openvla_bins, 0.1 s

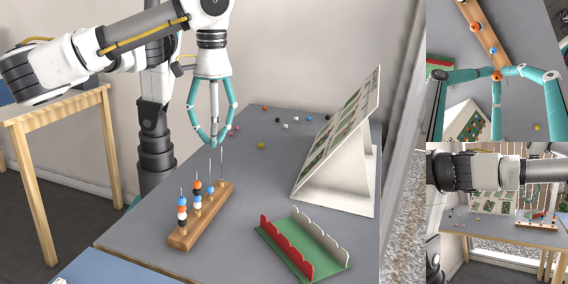R -1 -4 744, 1 90 43, -9 -43 90, 13, tips 0 -12 199, 10 7 199, -13 7 199. Base. Camera 1283, 0 -91 -43

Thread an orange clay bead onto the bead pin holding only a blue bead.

128 128 127 128 128 128 1 128 128 128 128 128 128 128 128 128 128 128 128
